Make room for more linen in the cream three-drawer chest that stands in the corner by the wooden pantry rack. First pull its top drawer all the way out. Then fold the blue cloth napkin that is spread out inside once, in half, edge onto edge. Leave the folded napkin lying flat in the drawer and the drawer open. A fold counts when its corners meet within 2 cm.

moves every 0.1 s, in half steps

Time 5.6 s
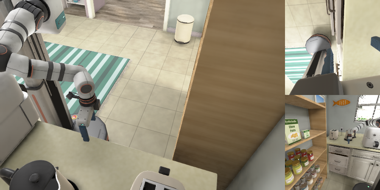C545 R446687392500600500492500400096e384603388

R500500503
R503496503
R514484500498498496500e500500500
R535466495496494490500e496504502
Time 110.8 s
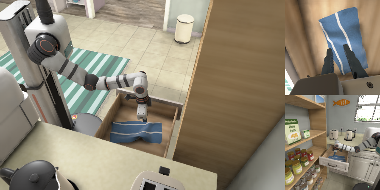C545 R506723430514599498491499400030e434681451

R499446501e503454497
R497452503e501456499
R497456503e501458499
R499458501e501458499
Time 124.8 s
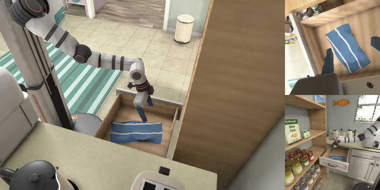C545 R512704429533594490470501405096e430641453

hold
hold
hold
hold
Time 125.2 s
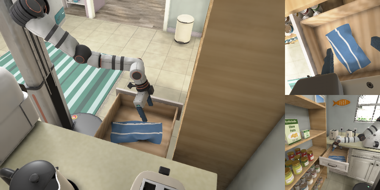C545 R512703429533594490470501405096e430641453

hold
hold
hold
hold
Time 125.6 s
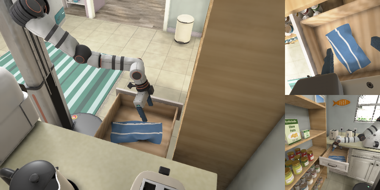C545 R512703429533594490470501405096e430641453

done
